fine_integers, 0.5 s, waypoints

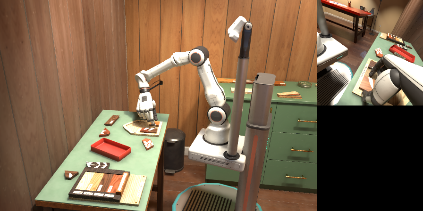R 451 58 33, -27 -15 -95, -26 96 -8, 36, tips 21 27 176, 22 106 178, 9 62 96, -14 57 84, -31 58 77. Base. Camera -224 1597 874, 36 -85 -40, -92 -39 1
45135,5822,3333,3510,-28232,1749,3567,2123,2712,17627,2189,10612,17809,945,6207,9646,-1398,5720,8422,-3133,5831,7662,0,0,0

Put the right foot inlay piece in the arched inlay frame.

45309,5159,3388,3510,-28234,1748,3561,2160,2707,17629,2193,10638,17807,845,6207,10446,-1413,5736,9087,-2948,5547,8405,4,1,0
